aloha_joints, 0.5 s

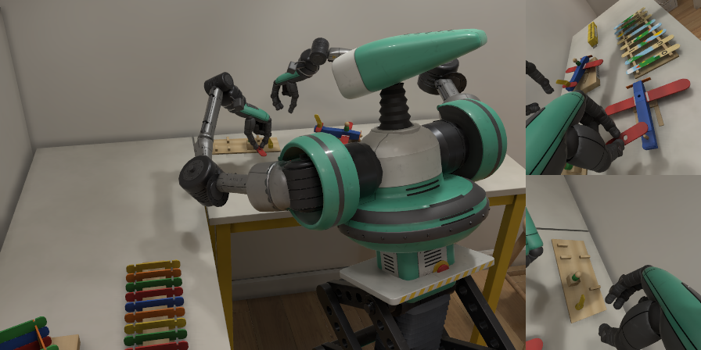R joints 122 32 -94 84 -99 63 -146, 669 -58 153, 0 0 -100, 93 37 0, 27, tips 15 26 124, 23 68 125, 6 68 125, -10 40 66, -21 39 60. L joints 84 29 -46 80 94 -94 -50, 577 81 96, -4 -2 -100, 10 100 -2, 0, tips 16 -39 123, 16 -56 124, 7 -45 63, -10 -43 56, -22 -42 51. Torso joints 116. Base. Camera -713 762 828, 76 -41 -50, -47 -88 1
[1.458, 0.506, -0.802, 1.391, 1.644, -1.639, -0.881, 0.00, 0.016, -0.039, 0.123, 0.016, -0.056, 0.124, 0.007, -0.045, 0.063, -0.010, -0.043, 0.056, -0.022, -0.042, 0.051, 2.124, 0.557, -1.643, 1.467, -1.725, 1.097, -2.542, 0.29, 0.015, 0.026, 0.124, 0.023, 0.068, 0.125, 0.006, 0.068, 0.125, -0.010, 0.040, 0.066, -0.021, 0.039, 0.060, 0.116, 0.000, 0.000, 0.000]

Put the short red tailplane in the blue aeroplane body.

[1.436, 0.460, -0.829, 1.340, 1.695, -1.749, -1.121, 0.00, 0.016, -0.041, 0.122, 0.016, -0.054, 0.123, 0.007, -0.045, 0.063, -0.010, -0.042, 0.056, -0.022, -0.042, 0.051, 2.125, 0.557, -1.643, 1.468, -1.725, 1.097, -2.541, 0.29, 0.015, 0.025, 0.124, 0.023, 0.068, 0.125, 0.006, 0.068, 0.125, -0.010, 0.040, 0.066, -0.021, 0.039, 0.060, 0.116, 0.000, 0.000, 0.000]
